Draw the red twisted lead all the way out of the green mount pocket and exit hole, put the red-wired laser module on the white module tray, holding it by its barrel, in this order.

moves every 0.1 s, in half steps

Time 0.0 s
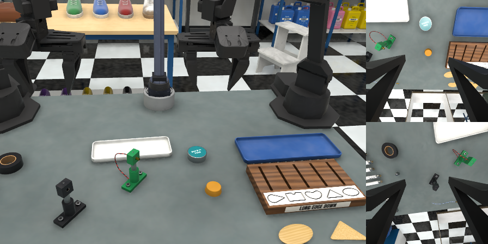C532 R440571384499600501600501509066 L520571395501600501600499508066

R500488500496500497500 L500482500497500504500
L496488497497504504500
L491496496498512505500
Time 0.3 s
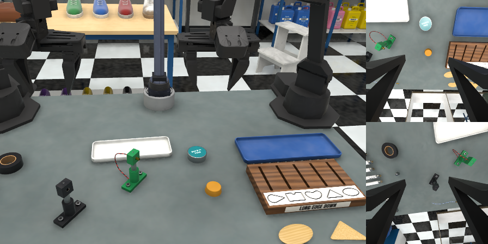C532 R440571384499600501600501509066 L520571395501600501600499508066

L483504489499524507500
L473510483499538510496
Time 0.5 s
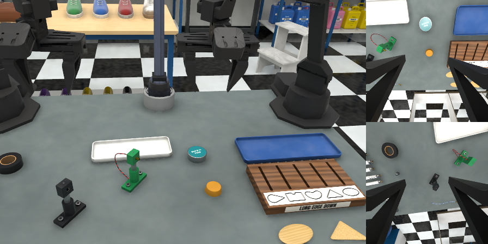C532 R440571384499600501600501509066 L519572395501600502600499502066

L464514476499554514500
L456516474496566518497
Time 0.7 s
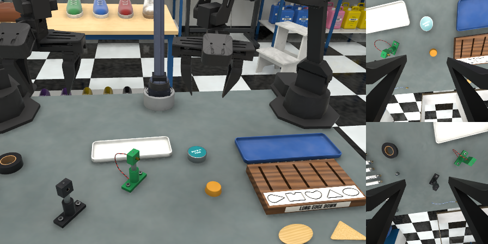C532 R440571384499600501600501509066 L517574394499600502599502487062

L451520472495576521500
L445524471495582523500
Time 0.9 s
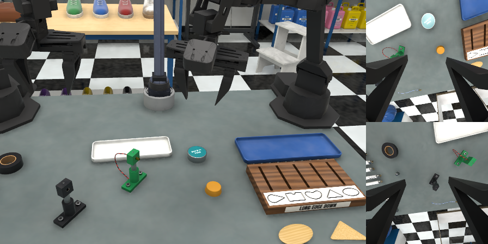C532 R440571384499600501600501509066 L513577392495600503594506466059

L443526470493588524500
L443526470488590525495
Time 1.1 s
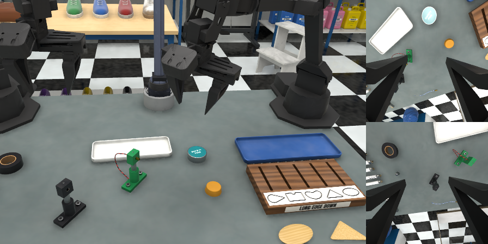C532 R440571384499600501600501509066 L509580390490599505581511443059

L443526470487590526500
L442526473485588526500
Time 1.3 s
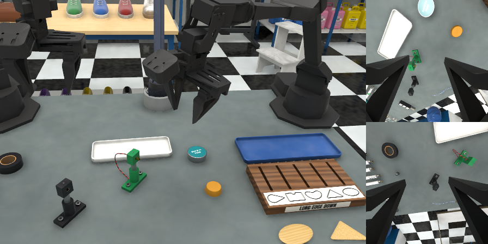C532 R440571384499600501600501509066 L505584388485599505562513423054

L443528474484588525500
L444528473482586526496
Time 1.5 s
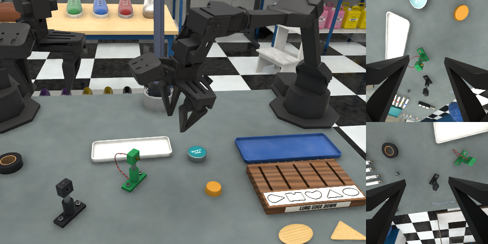C532 R440571384499600501600501509066 L500587386481598507539514409054

L445528475479584525500
L449528478478580526500
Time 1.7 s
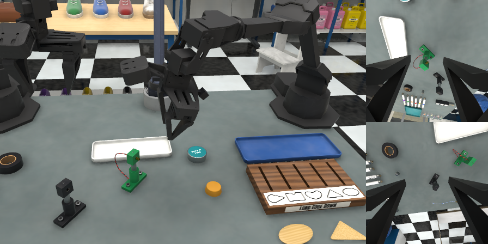C532 R440571384499600501600501509066 L496591385477597508513511401050

L453528480479574525500
L459526484478568523497
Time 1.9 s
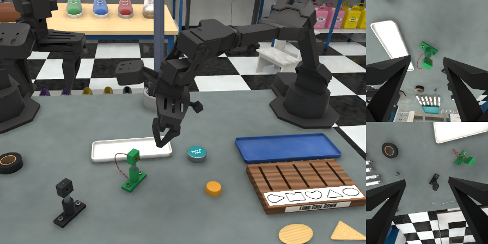C532 R440571384499600501600501509066 L492595384473596508489506401050

L466524487481558519500
L470518491483550519500
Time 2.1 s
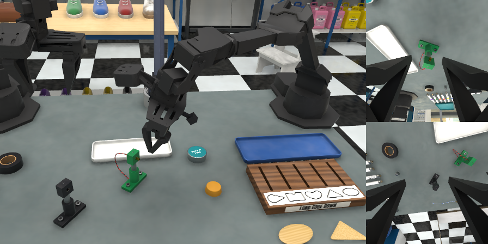C532 R440571384499600501600501509066 L489598383470595509470500405047

L477516496487538514500
L483510498488530511500
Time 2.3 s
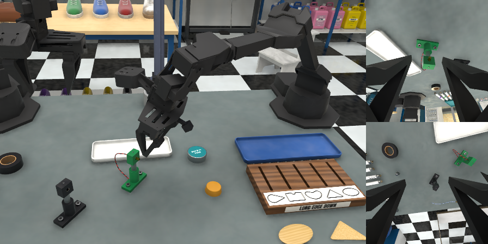C532 R440571384499600501600501509066 L488600383468594509460496408047

L488506500491520509500
L491502500495512507500
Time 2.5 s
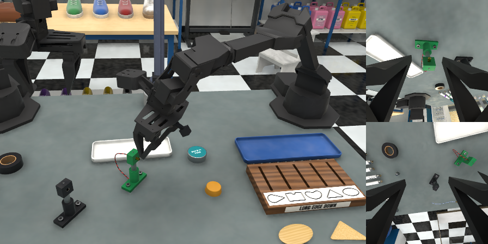C532 R440571384499600501600501509066 L487602382467594509453492412047

hold
L493490499497502504500
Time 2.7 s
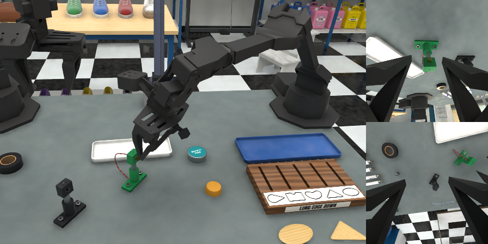C532 R440571384499600501600501509066 L487603383466593510450491414047

L496490500
hold
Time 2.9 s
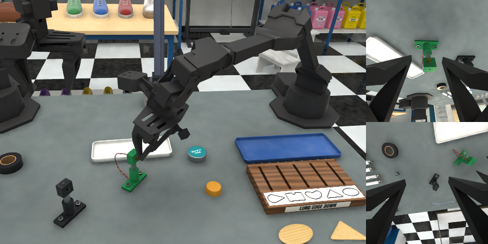C532 R440571384499600501600501509066 L487603383466593510450491414047

hold
L496488500497502504493
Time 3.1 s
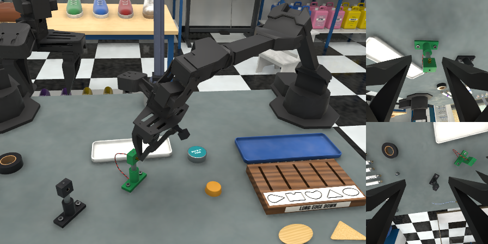C532 R440571384499600501600501509066 L486603383466593510450491414047

L488488502
L480490502496504505485
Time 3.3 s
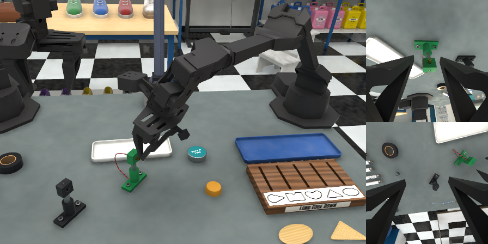C532 R440571384499600501600501509066 L486603383466593510450490414040

L472496504494504506500
L468498504492504507492
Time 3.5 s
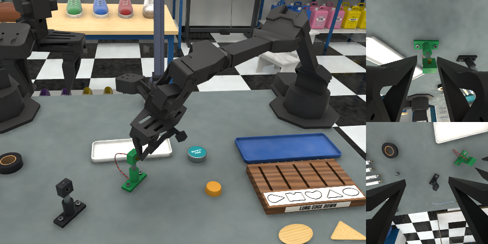C532 R440571384499600501600501509066 L485605383466593510449490415026

L470500503493504508500
L475502500
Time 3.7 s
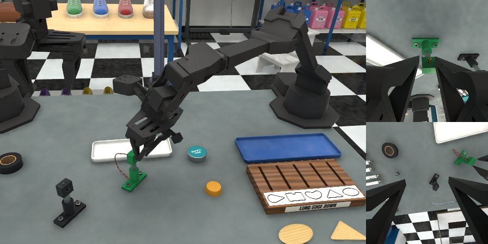C532 R440571384499600501600501509066 L483606384465593509448488415023

L481498499494502506500
L486494499
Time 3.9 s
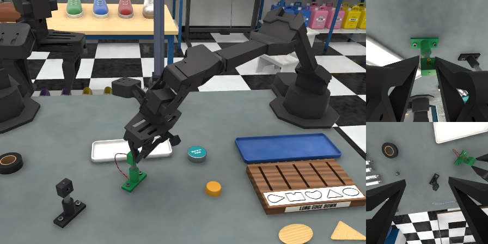C532 R440571384499600501600501509066 L482608383464593508448488415023

L488490500496502505500
L491488500
hold
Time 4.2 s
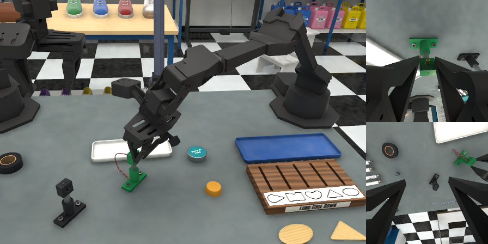C532 R440571384499600501600501509066 L482608383464593508448487416023

hold
L492488502497500504477
hold
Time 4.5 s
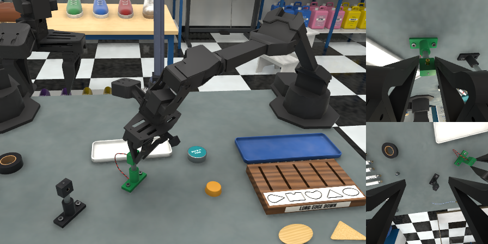C532 R440571384499600501600501509066 L482608383464593508448487416023

hold
hold
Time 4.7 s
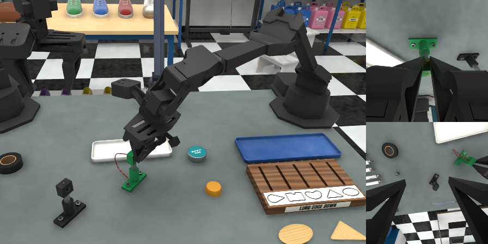C532 R440571384499600501600501509066 L482608383464593507448487416005

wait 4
L499476498497500504500
L505468493497500506500
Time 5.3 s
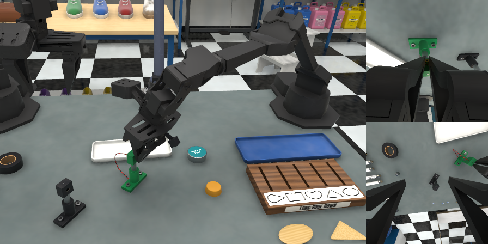C532 R440571384499600501600501509066 L482608383464593507448487416005

L516458487495500507500
L529452477
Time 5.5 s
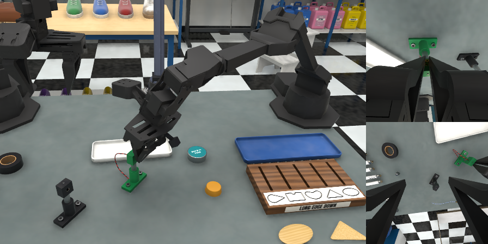C532 R440571384499600501600501509066 L482608383463593508448486416005

L543450470
L552448465
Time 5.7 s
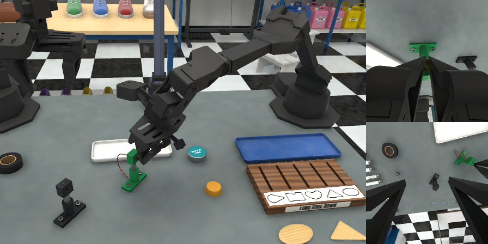C532 R440571384499600501600501509066 L485608381464593508448487416005

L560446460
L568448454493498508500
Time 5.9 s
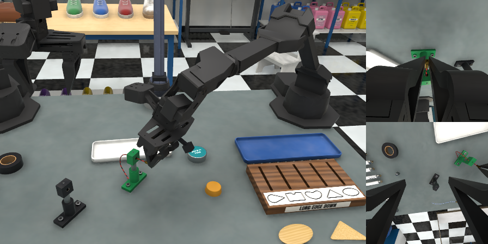C532 R440571384499600501600501509066 L489608379464593508447487416005

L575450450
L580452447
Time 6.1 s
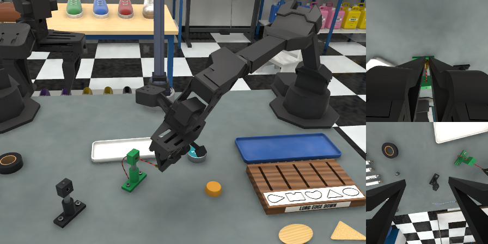C532 R440571384499600501600501509066 L494608376464593508447487416005

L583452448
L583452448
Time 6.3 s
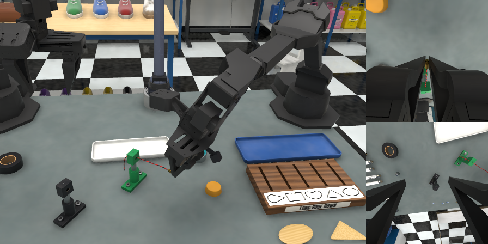C532 R440571384499600501600501509066 L503607371464593508447487416005

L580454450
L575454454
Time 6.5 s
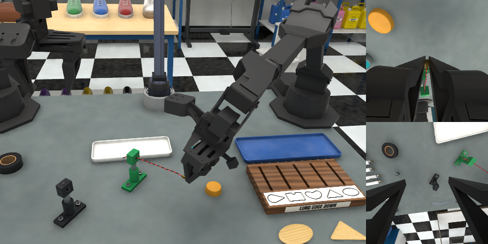C532 R440571384499600501600501509066 L510607367463593508448486416005

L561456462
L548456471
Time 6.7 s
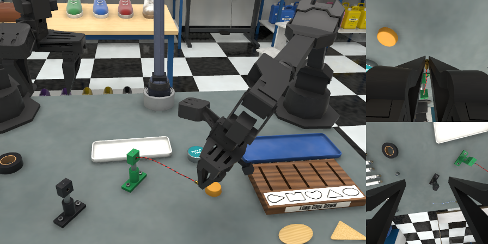C532 R440571384499600501600501509066 L516607363463593507448486416005

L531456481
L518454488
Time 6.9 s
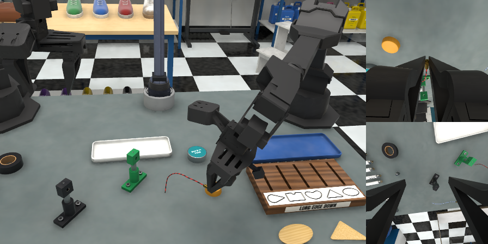C532 R440571384499600501600501509066 L518607362463593508448486415005

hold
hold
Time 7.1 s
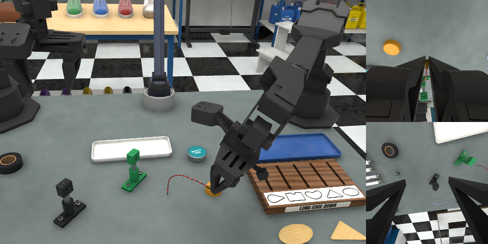C532 R440571384499600501600501509066 L520607361463593508448486415005

hold
hold
L493438499493498504500
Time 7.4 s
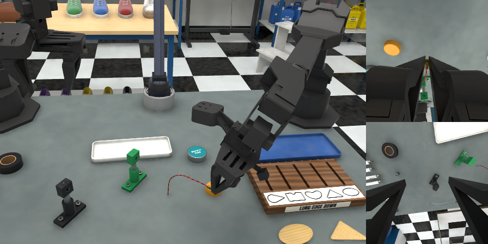C532 R440571384499600501600501509066 L520607361463593508448487415005

L487420505492492502500
L476386515491484500500
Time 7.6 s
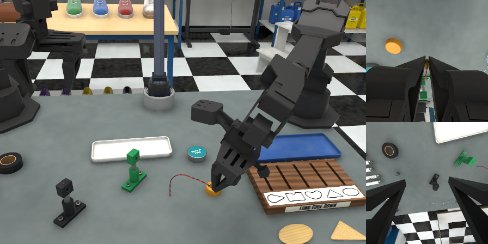C532 R440571384499600501600501509066 L520605362464593508451488414005

L462356530490476499500
L445338553492470498500
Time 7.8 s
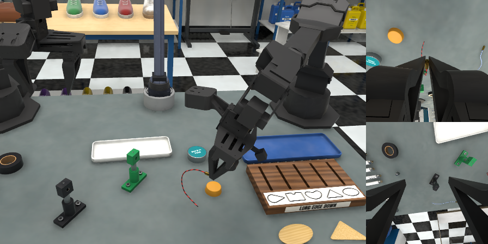C532 R440571384499600501600501509066 L518598364466594505458490410005

L430338577493466495500
L417354598494464497500
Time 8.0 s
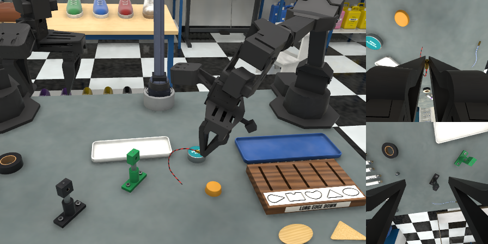C532 R440571384499600501600501509066 L514591368468595503466491406005

L406376615494464497500
R502486499 L401404623495464496500
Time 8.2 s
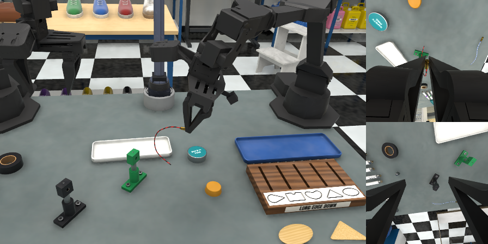C532 R440571384499600501600501509066 L507583377471596500477493403005

L398430626497464495500
L401468624499464494500
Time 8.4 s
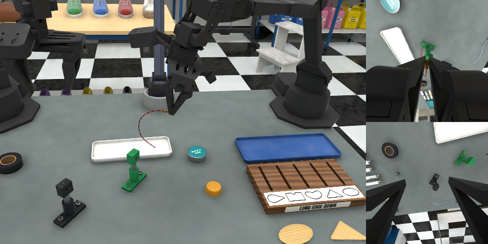C532 R440571384499600501600501509066 L499580387474597498488494401005

L405504618502464495500
L415528603502468495500
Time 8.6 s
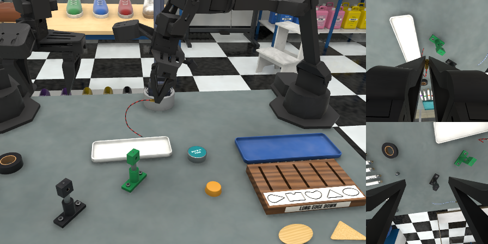C532 R440571384499600501600501509066 L489581400478597496502496400005

L428540585502472495500
L444538565501476497500
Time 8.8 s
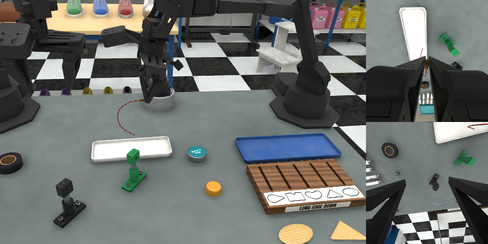C532 R440571384499600501600501509066 L484586407481598496510498401005

L459530545500482500500
L471518527500488500500
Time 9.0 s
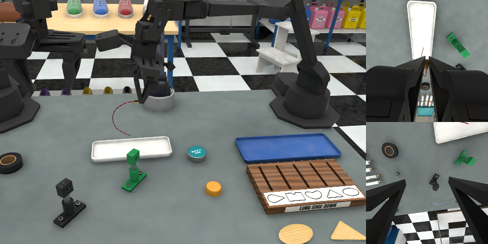C532 R440571384499600501600501509066 L480589411481598495515498401005

L484512513
L491502505498496501500
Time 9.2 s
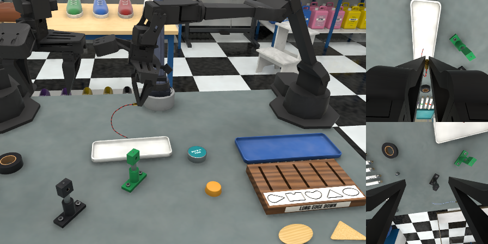C532 R440571384499600501600501509066 L480591412483598496516498401005

L494490501497498504500
hold
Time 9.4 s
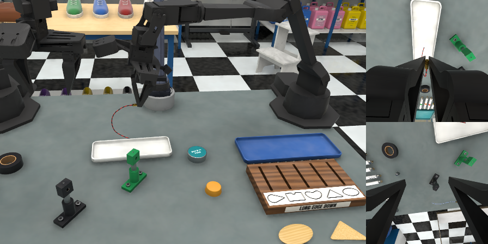C532 R440571384499600501600501509066 L480591412483598495517498402005

hold
hold
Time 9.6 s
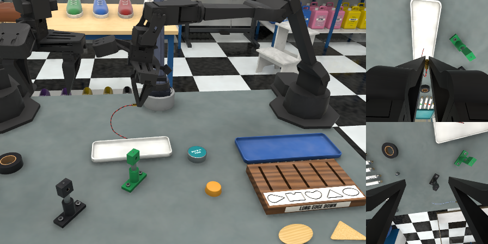C532 R440571384499600501600501509066 L479591412483598495517498402005

hold
hold
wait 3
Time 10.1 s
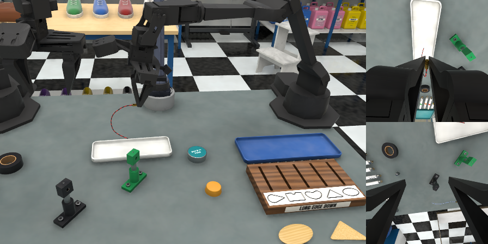C532 R440571384499600501600501509066 L479591412483598495517498402005

L498488501497500506500
L502496504498500508500
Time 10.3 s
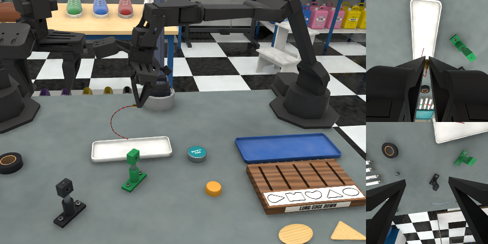C532 R440571384499600501600501509066 L480593412483598495517498402005

L506514503497500511500
L512526505496500514500
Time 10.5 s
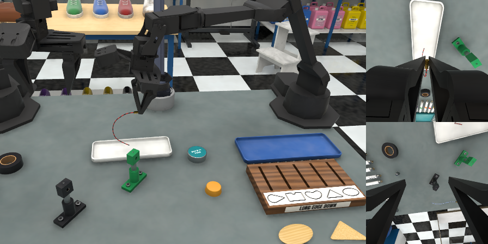C532 R440571384499600501600501509066 L480598413483598496517499401005

L523538504497500515500
L534548504
